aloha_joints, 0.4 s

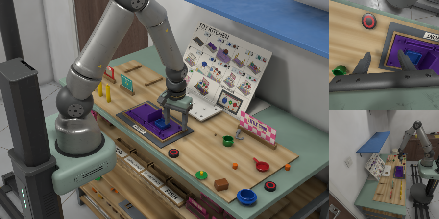R joints 28 25 18 133 -19 25 -13, 400 -71 92, 0 0 -100, -33 94 0, 63. Torso joints 549. Base. Camera -540 -1154 1094, 53 65 -55, 77 -64 0
[0.483, 0.439, 0.322, 2.313, -0.326, 0.432, -0.227, 0.57, 0.549, 0.000, 0.000, 0.000]

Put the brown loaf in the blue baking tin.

[0.837, 0.500, 0.408, 2.256, -0.437, 0.462, -0.792, 0.57, 0.549, 0.000, 0.000, 0.000]
